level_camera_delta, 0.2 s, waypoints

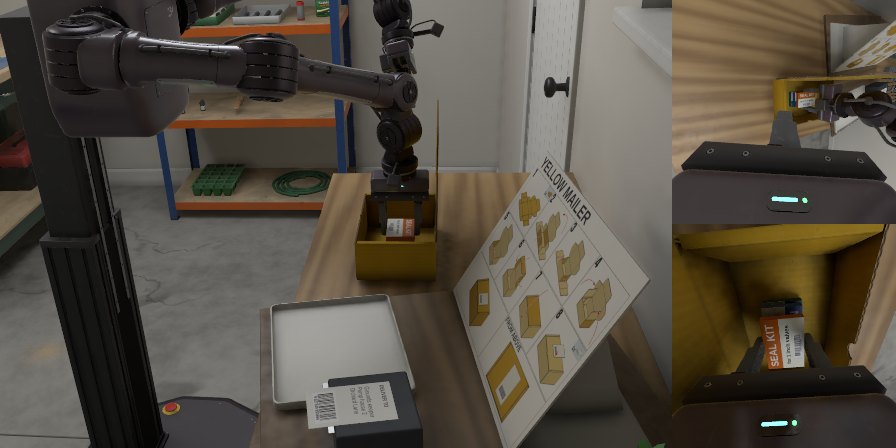R 94 672 1331, 0 100 5, -99 0 11, 55. L 133 478 1542, 13 85 -51, -21 -49 -85, 0. Base. Camera 728, -2 44 90, 100 5 0

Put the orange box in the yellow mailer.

R500504501500500500518 L500500500 B500500500
